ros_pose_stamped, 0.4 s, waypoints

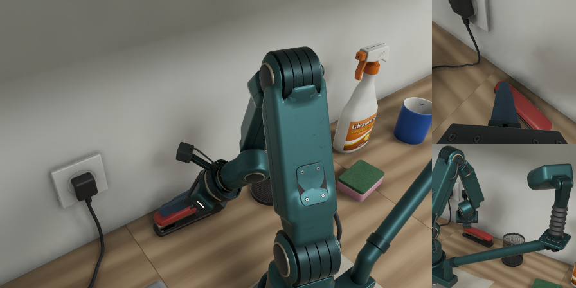R 290 53 57, 58 39 -71, 56 -83 0, 0. Camera -190 283 641, 63 -46 -63, -58 -81 1
pose: {position: {x: 0.2897, y: 0.0527, z: 0.0571}, orientation: {x: -0.884, y: -0.273, z: -0.362, w: 0.109}}
gripper: {position: 0.0000}

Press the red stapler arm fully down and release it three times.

pose: {position: {x: 0.2892, y: 0.0455, z: 0.0774}, orientation: {x: -0.887, y: -0.272, z: -0.357, w: 0.110}}
